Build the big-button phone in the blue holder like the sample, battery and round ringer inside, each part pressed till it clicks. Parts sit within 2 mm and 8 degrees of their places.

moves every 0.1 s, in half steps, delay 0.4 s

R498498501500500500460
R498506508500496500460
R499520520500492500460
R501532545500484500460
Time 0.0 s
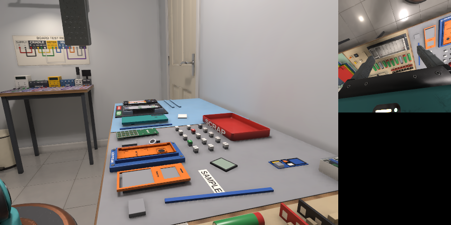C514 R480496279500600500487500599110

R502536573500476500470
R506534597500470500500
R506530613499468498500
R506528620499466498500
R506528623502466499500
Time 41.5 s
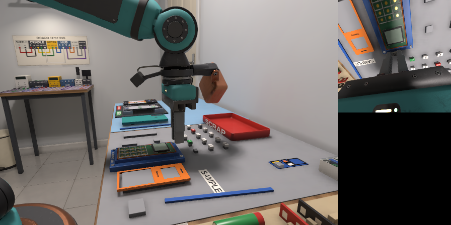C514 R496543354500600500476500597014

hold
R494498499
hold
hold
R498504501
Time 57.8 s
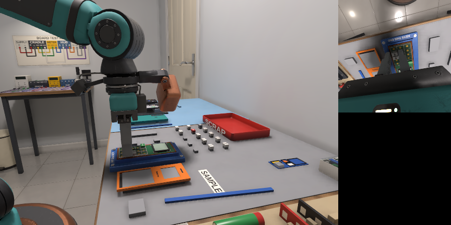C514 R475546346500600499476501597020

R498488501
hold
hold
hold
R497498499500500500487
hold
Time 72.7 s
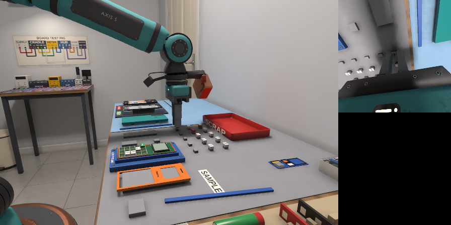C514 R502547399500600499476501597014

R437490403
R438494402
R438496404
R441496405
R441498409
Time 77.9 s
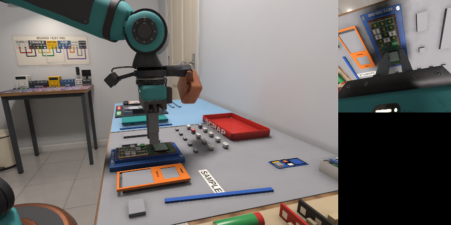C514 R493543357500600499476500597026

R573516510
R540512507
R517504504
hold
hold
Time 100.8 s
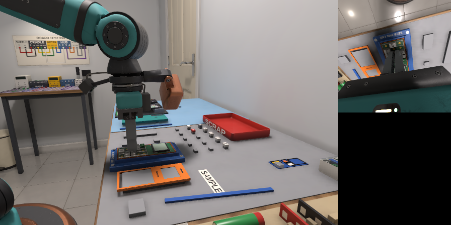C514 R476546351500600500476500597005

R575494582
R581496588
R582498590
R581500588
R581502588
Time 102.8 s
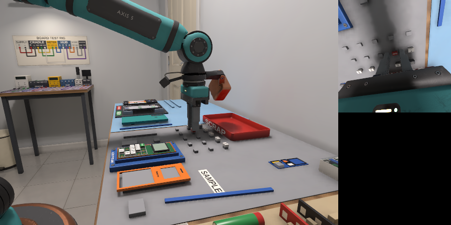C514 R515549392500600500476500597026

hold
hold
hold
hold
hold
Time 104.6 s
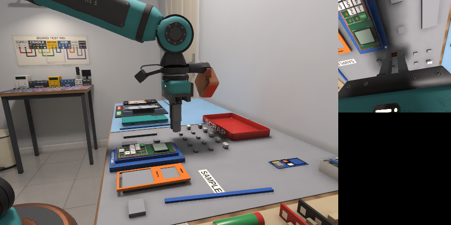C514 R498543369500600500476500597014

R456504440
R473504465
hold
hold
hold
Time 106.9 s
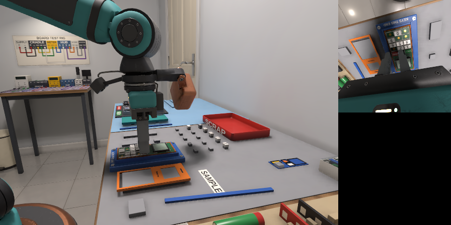C514 R483545348500600499476501597020

hold
hold
hold
R500502500
R500506500
R498514501
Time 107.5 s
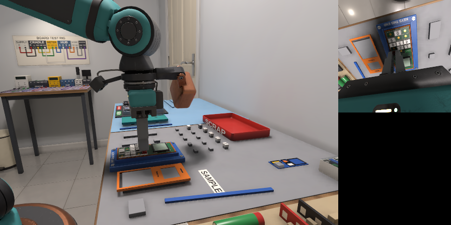C514 R483545348501600500476500597005

R498516501
R498516501
R498516501
hold
hold
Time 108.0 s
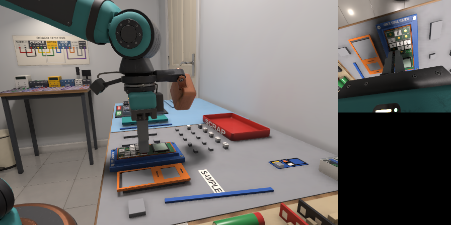C514 R483546348501600500476500597005

R498500501
R502486506
R515482531
R530480561500500500521
R547488591
R555494607
R561498616
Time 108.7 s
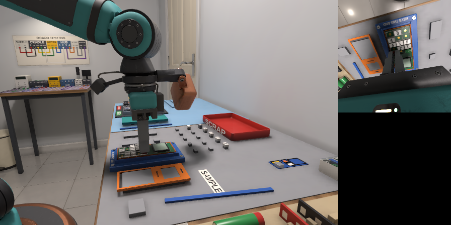C514 R484545350501600500476500597005

R562500617
R562500617
R562502617
R560504614
R558508608
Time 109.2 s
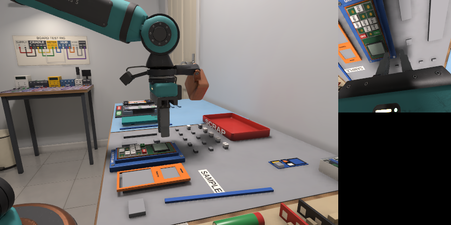C514 R496544372500600500476500597026

R550512592
R537514571
R520510542
hold
R501498502
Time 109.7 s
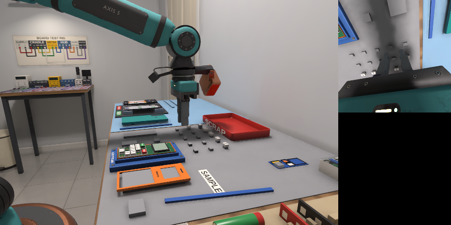C514 R510545397500600499476501597026

hold
hold
R499508498
R499518498
R499518498
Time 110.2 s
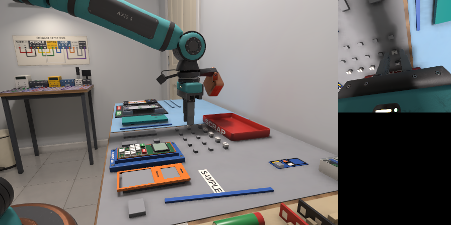C514 R513547403500600500476500597026

hold
hold
R497498499500500500487
hold
hold
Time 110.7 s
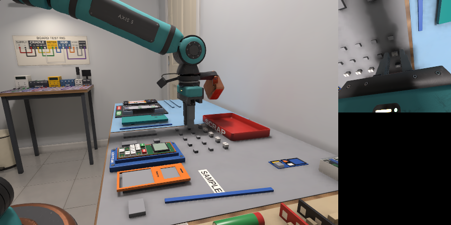C514 R513550403500600500476500597026

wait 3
R499488498
R495478496
R481470479
R461468459
R440472434
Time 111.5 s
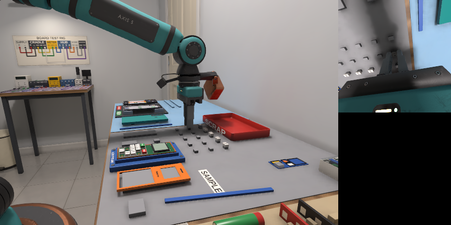C514 R513550402500600500476500597014

R427478421
R422486413
R419490412
R419492412
R419494412
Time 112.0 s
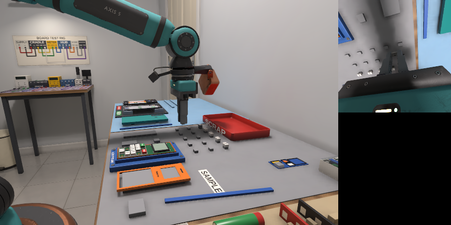C514 R504544392500600500476500597014

R422496413
R422496413
R423498414
R423500419
R435502430
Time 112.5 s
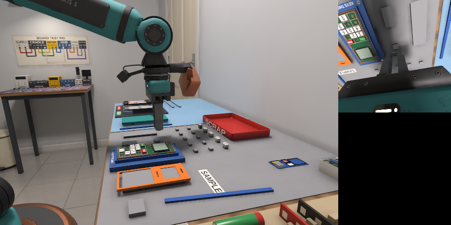C514 R486542373500600501476499597014

R450504445
R471504466
hold
R496498498
hold
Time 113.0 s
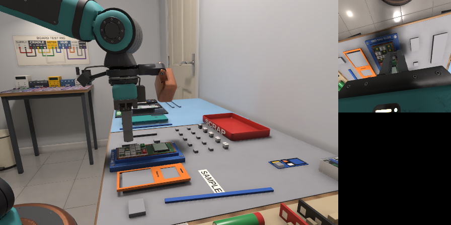C514 R471543356500600501476499597014

hold
R498504501
R498510501
R498514501
R497512499
hold
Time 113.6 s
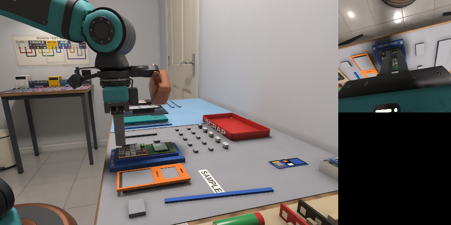C514 R469543354500600500476500597014

R499502498500500500506
R500498500
hold
hold
hold
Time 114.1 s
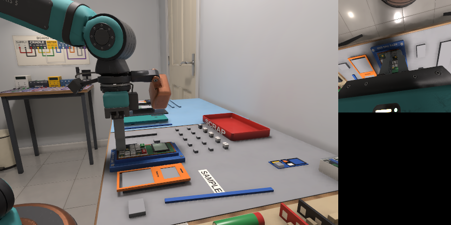C514 R469546354500600500476500597020

hold
R497494499
R497490499
R498490501
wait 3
R497498499500500500487
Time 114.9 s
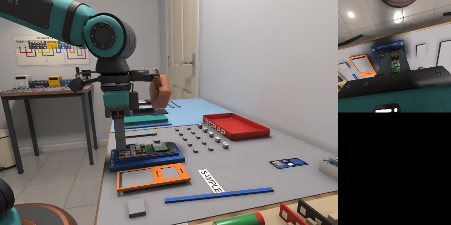C514 R469545354500600500476500597020

hold
hold
hold
R500500500
R500506500
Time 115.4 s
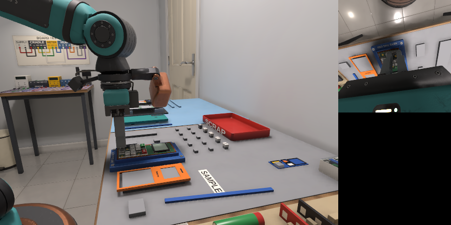C514 R469545354500600500476500597005

R500512500
R497518499
R497516499
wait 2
R498500501
R503486501
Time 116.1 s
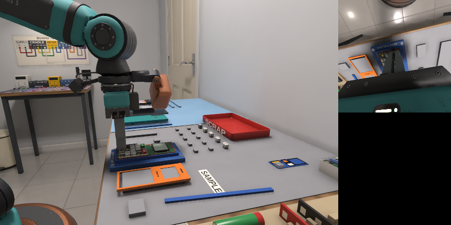C514 R470546354500600500476500597005

R527482504
R556482509500500500521
R586490515
R605494518
R612496518
R612498518
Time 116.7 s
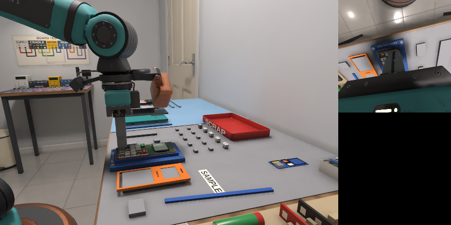C514 R472544354500600500476500597007

R612500518
R610500519
R612500518
R610502519
R609504517
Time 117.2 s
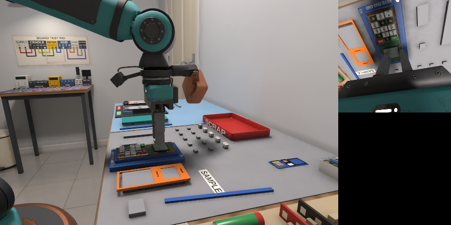C514 R496544358499600500476500597026

R602508517
R586512515
R565514512
R538508507
hold
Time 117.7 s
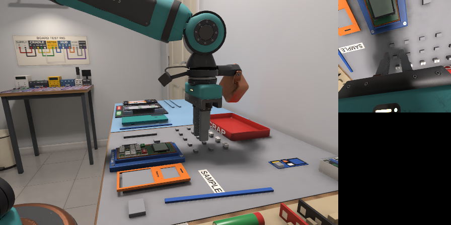C514 R521544362499600500476500597026

hold
hold
hold
R498510501
R498518501
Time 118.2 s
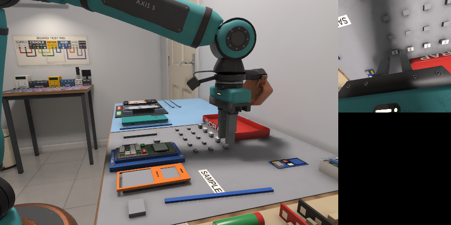C514 R533547364500600500476500597026

R498518501
hold
R497500499
R497498499500500500487
hold
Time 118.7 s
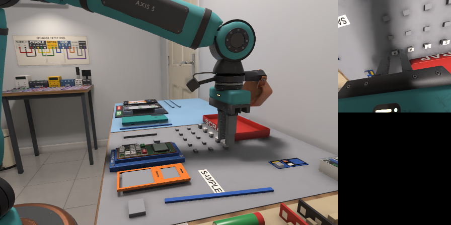C514 R532549364500600500476500597026

hold
hold
hold
hold
R498488501
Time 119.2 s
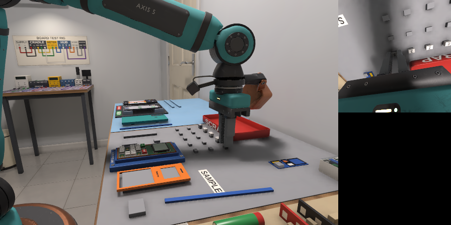C514 R532550364500600500476500597014

R493478500
R470468494
R438466485
R405470478
R383478474
R373486473
R370490472
R372492471
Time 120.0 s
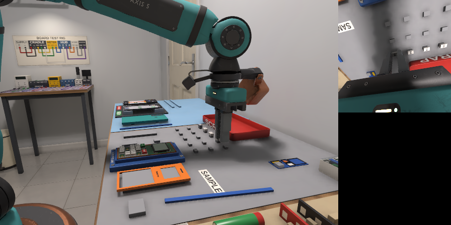C514 R526545362500600500476500597014

R372494471
R374496472
R380500473
R397502477
R419504481
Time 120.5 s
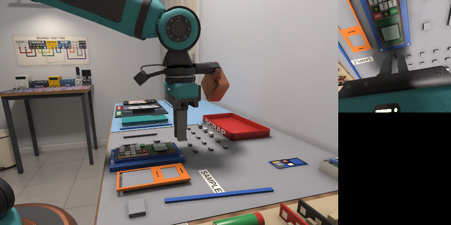C514 R498542356500600500476500597014

R452502488
R478502495
hold
hold
hold
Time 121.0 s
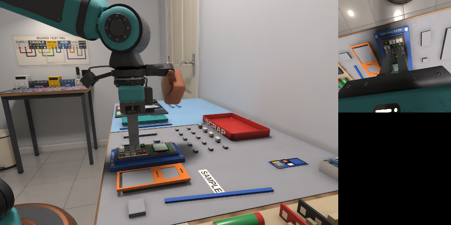C514 R475543350500600500476500597014

R498504501
R498510501
R498512501
R498510501
R498506501
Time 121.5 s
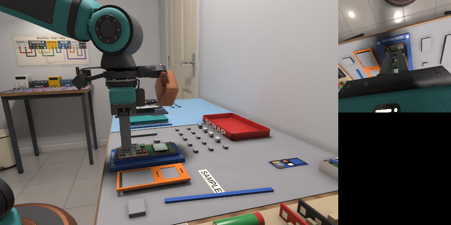C514 R473544350500600500476500597014

R498502501499500498506
hold
hold
hold
R500494500
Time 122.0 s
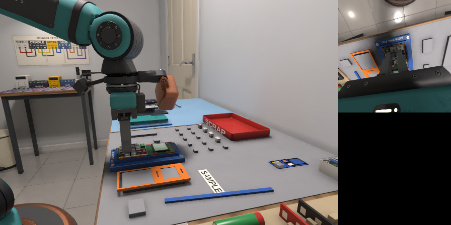C514 R473546350500600500476500597020

R500490500
hold
R497492499
hold
R497496499500500500487
hold
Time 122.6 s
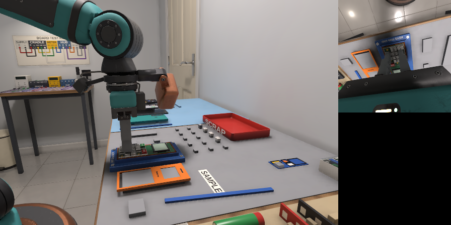C514 R474545350500600500476500597020

hold
hold
R498502501
R498508501
R498514501
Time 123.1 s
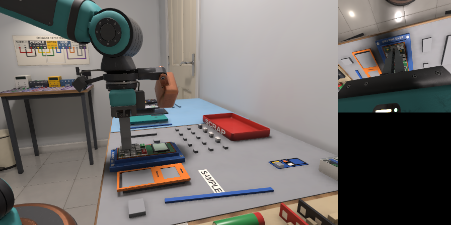C514 R473545350500600500476500597005

R498516501
R498516501
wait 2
R499500498
R504486502
R529482512
